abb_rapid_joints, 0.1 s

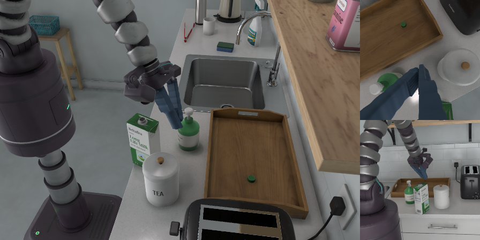R joints 11 11 6 27 -41 5 -144, 626 -176 208, 42 -15 -90, -33 -95 0, 0. Torso joints 374. Camera 728 -873 800, -10 77 -63, 99 13 0
MoveAbsJ [11.2,11.4,6.4,26.7,-41.0,5.0,-144.3], vmax, fine, tool0;
g_MoveTo 0.0;
Set_torso [374.3];

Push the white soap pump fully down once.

MoveAbsJ [10.4,10.8,0.3,28.7,-39.7,0.6,-138.6], vmax, fine, tool0;
g_MoveTo 0.2;
